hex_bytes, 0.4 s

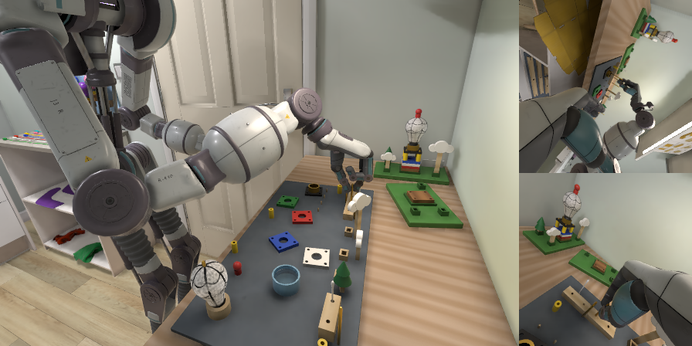R 223 337 647, 8 100 -2, 97 -8 -21, 0, tips 22 48 153, 24 69 155, 8 54 91. L -97 269 869, 10 -62 -77, -60 -66 45, 119, tips 21 14 152, 30 -130 154, 6 -130 154. Base. Camera 415, -3 40 92, 100 7 0

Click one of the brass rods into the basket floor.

800800800800800800FFF8018117F98007ED7F98008047CC800800800800800800000800800800800800800800800800800800800
